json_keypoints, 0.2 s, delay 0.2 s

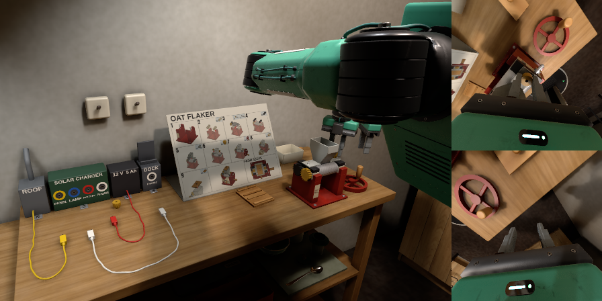R 670 -337 955, 1 0 -100, 94 -33 1, 46. L 567 -113 1008, 0 0 -100, -77 -64 0, 22. Base. Camera -281 598 1447, 86 -31 -40, -32 -95 3
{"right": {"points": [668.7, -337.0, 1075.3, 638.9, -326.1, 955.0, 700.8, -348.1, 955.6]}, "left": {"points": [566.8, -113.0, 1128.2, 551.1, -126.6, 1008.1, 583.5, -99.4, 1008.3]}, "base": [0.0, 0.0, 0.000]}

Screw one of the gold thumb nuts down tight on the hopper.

{"right": {"points": [668.7, -337.0, 1075.2, 638.8, -326.1, 955.0, 700.7, -348.1, 955.5]}, "left": {"points": [567.5, -113.5, 1128.3, 547.6, -133.6, 1008.2, 588.2, -93.1, 1008.4]}}
